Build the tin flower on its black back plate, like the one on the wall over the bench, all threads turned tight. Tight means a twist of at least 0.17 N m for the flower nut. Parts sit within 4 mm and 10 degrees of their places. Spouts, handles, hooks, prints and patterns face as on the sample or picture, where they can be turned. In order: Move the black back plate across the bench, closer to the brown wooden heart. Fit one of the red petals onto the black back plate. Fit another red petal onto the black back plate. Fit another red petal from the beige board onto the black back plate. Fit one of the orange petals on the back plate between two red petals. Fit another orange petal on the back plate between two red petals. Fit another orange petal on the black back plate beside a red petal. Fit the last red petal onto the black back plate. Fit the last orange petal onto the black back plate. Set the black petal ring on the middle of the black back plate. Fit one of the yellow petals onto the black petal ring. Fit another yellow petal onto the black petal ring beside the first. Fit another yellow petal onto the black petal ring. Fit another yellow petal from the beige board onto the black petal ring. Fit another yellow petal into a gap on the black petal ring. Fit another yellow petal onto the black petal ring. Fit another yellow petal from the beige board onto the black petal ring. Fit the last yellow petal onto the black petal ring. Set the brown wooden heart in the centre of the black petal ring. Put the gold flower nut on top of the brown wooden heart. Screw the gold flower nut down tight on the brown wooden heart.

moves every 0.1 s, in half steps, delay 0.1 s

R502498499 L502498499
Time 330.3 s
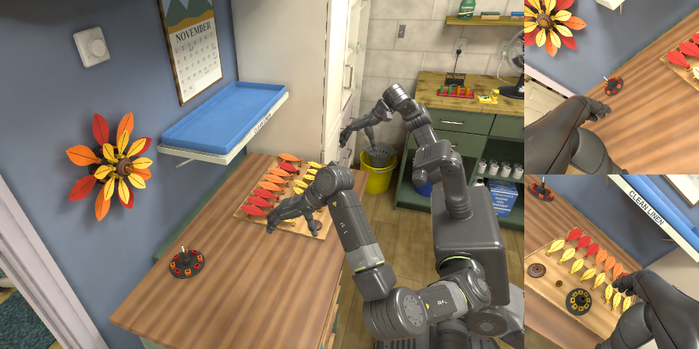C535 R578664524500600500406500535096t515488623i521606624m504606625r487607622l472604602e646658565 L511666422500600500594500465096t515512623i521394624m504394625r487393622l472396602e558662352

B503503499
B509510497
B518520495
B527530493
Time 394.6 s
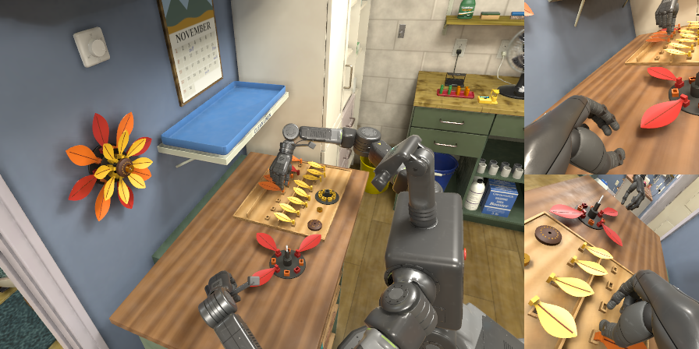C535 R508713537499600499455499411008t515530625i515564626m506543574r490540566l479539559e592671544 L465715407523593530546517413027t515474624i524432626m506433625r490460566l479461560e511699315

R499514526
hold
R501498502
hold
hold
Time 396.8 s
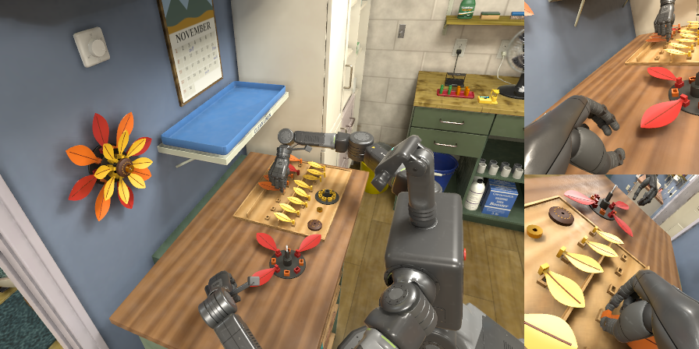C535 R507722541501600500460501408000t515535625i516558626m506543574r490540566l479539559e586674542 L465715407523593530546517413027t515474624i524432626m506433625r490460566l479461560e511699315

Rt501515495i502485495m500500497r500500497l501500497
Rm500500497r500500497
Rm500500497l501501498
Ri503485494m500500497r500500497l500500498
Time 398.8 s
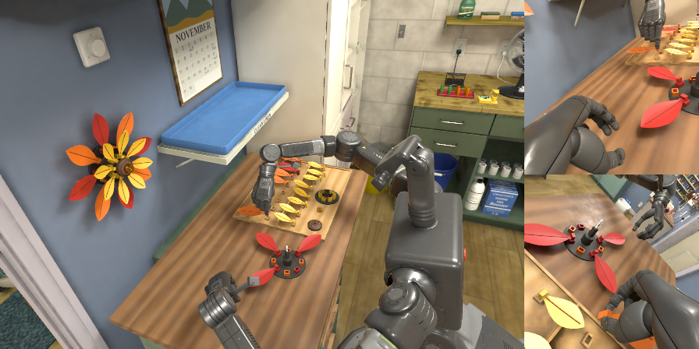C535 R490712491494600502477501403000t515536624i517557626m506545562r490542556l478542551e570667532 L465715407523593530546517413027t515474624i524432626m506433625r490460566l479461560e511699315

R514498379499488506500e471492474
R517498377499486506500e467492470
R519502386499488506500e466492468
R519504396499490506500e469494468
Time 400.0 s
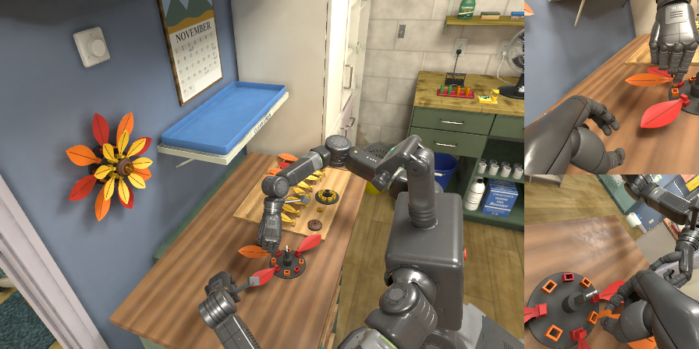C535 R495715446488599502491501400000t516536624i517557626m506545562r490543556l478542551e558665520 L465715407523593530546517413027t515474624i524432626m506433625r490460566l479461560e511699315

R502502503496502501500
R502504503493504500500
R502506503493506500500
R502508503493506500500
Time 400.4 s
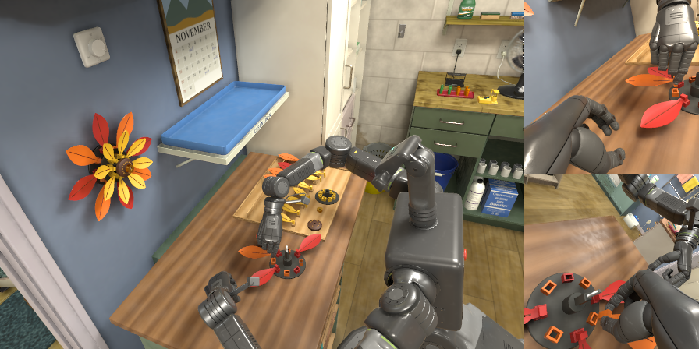C535 R495716446488599499489498401000t516536624i517557626m506545562r490543556l478542551e559666521 L465715407523593530546517413027t515474624i524432626m506433625r490460566l479461560e511699315

R502508503496504501500
R504506502t504515495
R503506500
R503508500
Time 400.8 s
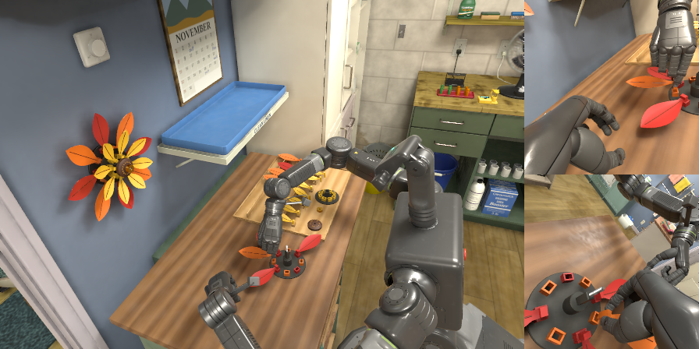C535 R495718447487599497486495401000t516536624i517557626m507545562r490543556l478542551e560668523 L465715407523593530546517413027t515474624i524432626m506433625r490460566l479461560e511699315

R501506502
R503506500
R503506500
R503508500
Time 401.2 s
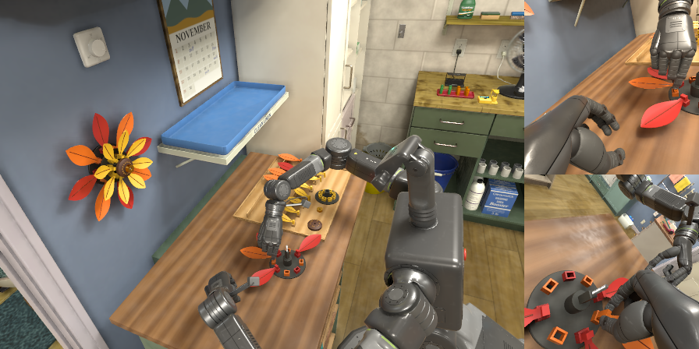C535 R495720447487599496486495401000t517536625i517557625m507545562r490543556l478542551e560669523 L465715407523593530546517413027t515474624i524432626m506433625r490460566l479461560e511699315

R503498500
hold
hold
Rt501515495
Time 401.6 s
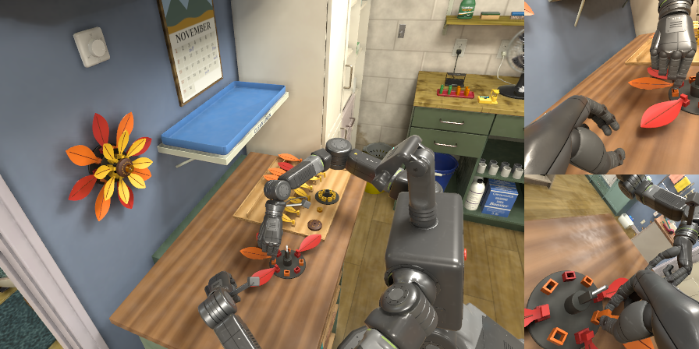C535 R495720446487599497486495401000t517536624i517557625m507545562r490543556l478542551e560670523 L465715407523593530546517413027t515474624i524432626m506433625r490460566l479461560e511699315

hold
hold
R502488503
R502480503
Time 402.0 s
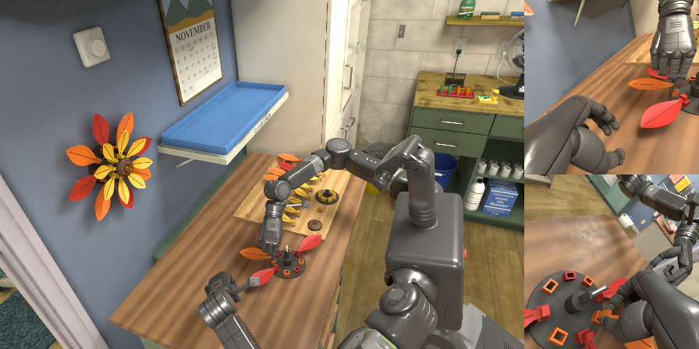C535 R495720446487599497486495401000t517536624i517557625m507545562r490543556l478542551e560670523 L465715407523593530546517413027t515474624i524432626m506433625r490460566l479461560e511699315

R501482502
hold
hold
R503498500
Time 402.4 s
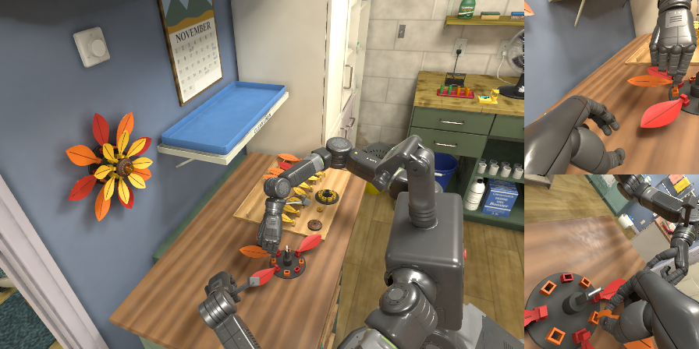C535 R495717447487599497486495401000t517536624i517557625m507545562r490543556l478542551e560669523 L465715407523593530546517413027t515474624i524432626m506433625r490460566l479461560e511699315

R503500500501492504500
R503504500502486506500
R503508500502488506500
R502508499
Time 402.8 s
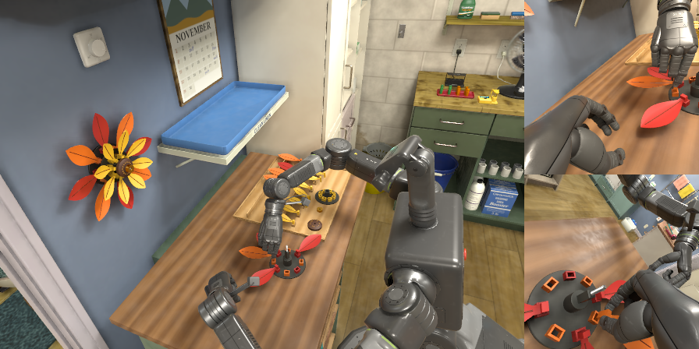C535 R495718447485599497492495400000t517536624i517557625m507545562r490543556l478542551e560670523 L465715407523593530546517413027t515474624i524432626m506433625r490460566l479461560e511699315

R503506500
R503506500500500500500
R503506500
R503508500
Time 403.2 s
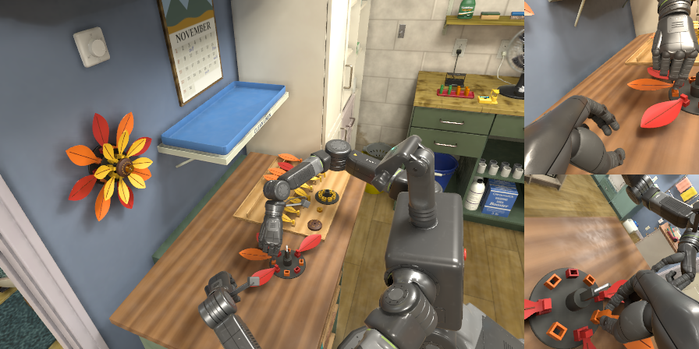C535 R495720446484599497494496400000t517536624i517557625m507545562r490543556l478542551e560671523 L465715407523593530546517413027t515474624i524432626m506433625r490460566l479461560e511699315

R503510500
R503508500
R503506500
R503504500
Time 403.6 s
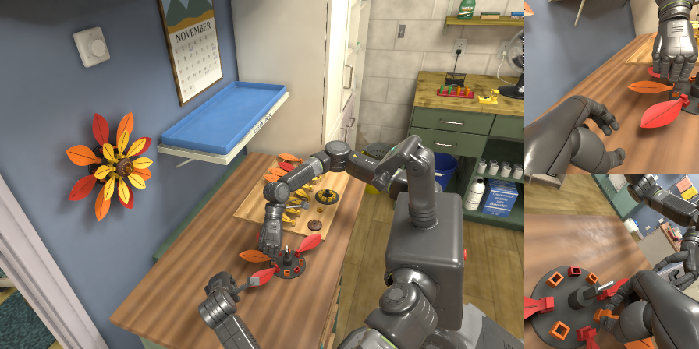C535 R495722446484599497494496400000t517536624i517557625m507545562r490543556l478542551e559672523 L465715407523593530546517413027t515474624i524432626m506433625r490460566l479461560e511699315

hold
hold
hold
Rt500508498i500493498
Rt500501500i500499500
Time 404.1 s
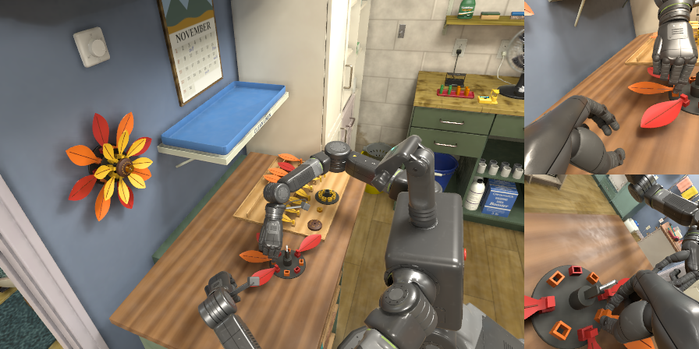C535 R495723446484599497494496400000t517536624i517557625m507545562r490543556l478542551e559673523 L465715407523593530546517413027t515474624i524432626m506433625r490460566l479461560e511699315

Rt500499500i500501500
Rt501499500i501501500
Rt500498499i500502499
Rt501498500i500502500
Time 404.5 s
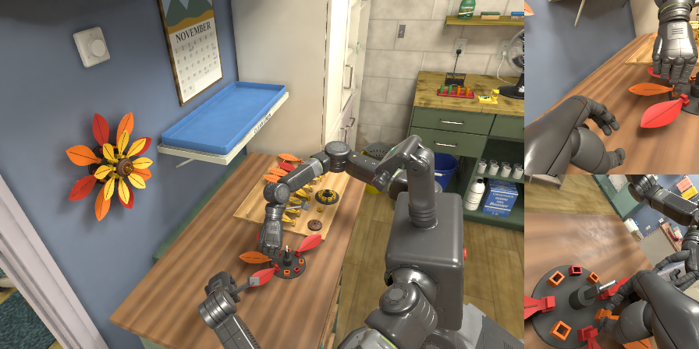C535 R495723446484599497494496400003t516534625i517559626m507545562r490543556l478542551e559673523 L465715407523593530546517413027t515474624i524432626m506433625r490460566l479461560e511699315

Rt500497500i499503500
Rm500499503r500499502l500499502
Rt499498500m500499504r500497504l500499503
Rm500499508r500498506l501498506
